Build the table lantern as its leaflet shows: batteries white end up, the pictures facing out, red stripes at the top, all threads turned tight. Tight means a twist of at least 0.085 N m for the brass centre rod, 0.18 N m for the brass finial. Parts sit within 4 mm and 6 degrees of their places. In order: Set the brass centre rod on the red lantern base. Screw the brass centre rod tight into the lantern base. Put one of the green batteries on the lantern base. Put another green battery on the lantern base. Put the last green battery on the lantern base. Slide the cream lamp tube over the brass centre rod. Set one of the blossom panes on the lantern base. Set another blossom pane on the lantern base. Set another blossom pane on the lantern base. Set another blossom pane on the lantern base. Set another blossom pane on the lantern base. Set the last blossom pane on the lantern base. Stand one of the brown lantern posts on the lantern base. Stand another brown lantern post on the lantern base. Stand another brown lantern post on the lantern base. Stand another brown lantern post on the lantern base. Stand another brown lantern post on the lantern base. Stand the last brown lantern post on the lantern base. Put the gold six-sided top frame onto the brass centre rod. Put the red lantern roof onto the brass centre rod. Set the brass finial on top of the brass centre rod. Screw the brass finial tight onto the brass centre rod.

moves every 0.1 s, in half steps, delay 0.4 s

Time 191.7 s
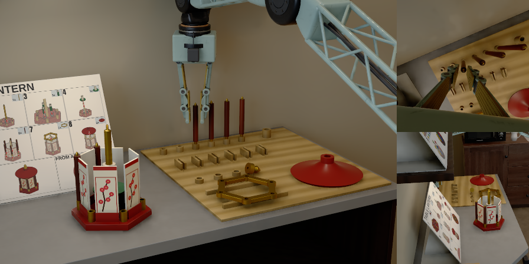C518 R497635711500600500600500492028e554539607

R500500500
hold
hold
hold
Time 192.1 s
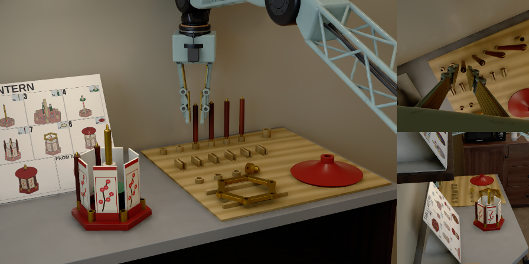C518 R497635711500600500600500492028e554539608

hold
hold
R500484500
R497466495500496500500
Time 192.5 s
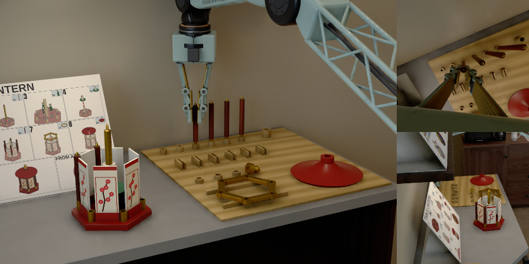C518 R497635711500600500600500492014e554539608

R489460472500474500500
R476470445500450500500
R464482420499428498500
R461486408499416498500
R458488403499410498500
R458488403500410500500
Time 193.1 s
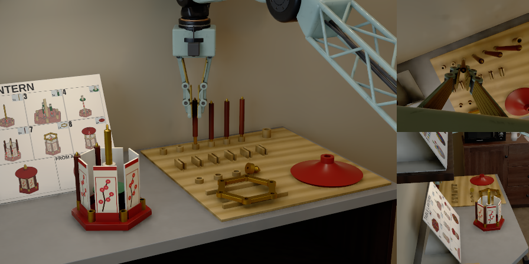C518 R496630707499600500600501505014e553531603

R458490403497410499500
R460490402497410499500
R458488403497410499500
R458488403497410499500
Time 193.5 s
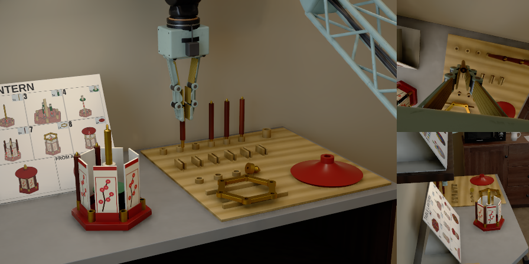C518 R489628691500600501584499554014e551519593

R456490403496410497500
R458492403495408498500
R458490403496408500500
R458490403497410499500
